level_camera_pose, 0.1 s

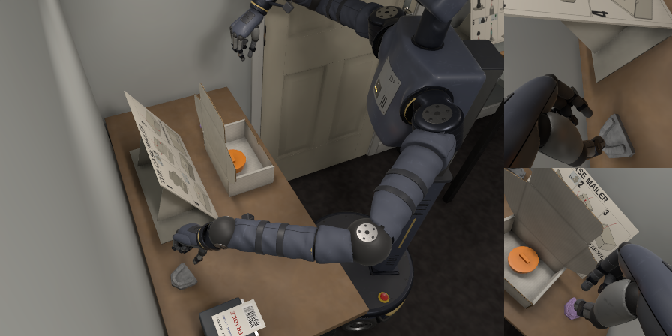R -9 727 1111, 0 100 0, -80 0 -61, 5, tips 15 32 125, 16 61 126, 7 43 74, -10 40 66, -22 39 60. L -154 973 538, -22 96 -19, 67 0 -75, 17, tips 15 -25 124, 16 -69 125, 6 -44 74, -10 -40 66, -22 -39 60. Base. Camera 1068, 1 75 66, 100 -1 0
R498682528500600500420500439005t500500500i500500500m500500500r500500500l500500500 L461743385478596481567500425017t500500500i500500500m500500500r500500500l500500500 B500500500

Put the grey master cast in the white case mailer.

Ri499500500l500499499 L459745382477595480565500424016i500501500l501500500
